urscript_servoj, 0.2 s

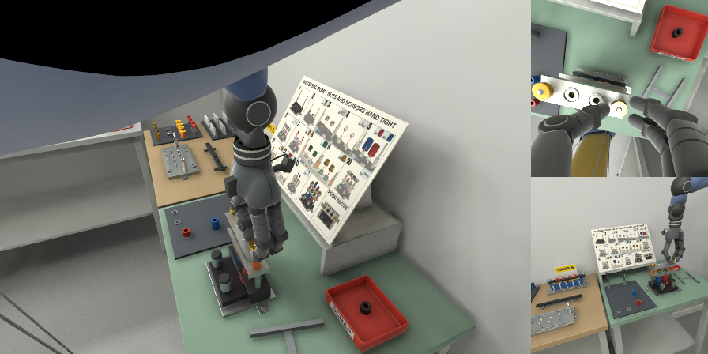R joints 131 58 -132 131 -72 12 -102, 562 -359 1024, -1 1 -100, -19 -98 -1, 29, tips 0 -26 177, 15 25 178, -15 25 178. Torso joints 705. Camera 284 -696 1435, 57 63 -53, 73 -68 -2
servoj([2.2936, 1.0137, -2.3114, 2.2900, -1.2586, 0.2088, -1.7810])
rq_move(207)
set_thumb([0.000, -0.026, 0.177])
set_index([0.015, 0.025, 0.178])
set_middle([-0.015, 0.025, 0.178])
set_torso([0.705])

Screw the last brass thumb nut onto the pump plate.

servoj([2.2983, 1.0072, -2.3226, 2.2919, -1.2507, 0.2046, -2.1696])
rq_move(213)
set_thumb([0.000, -0.023, 0.177])
set_index([0.015, 0.022, 0.178])
set_middle([-0.015, 0.022, 0.178])
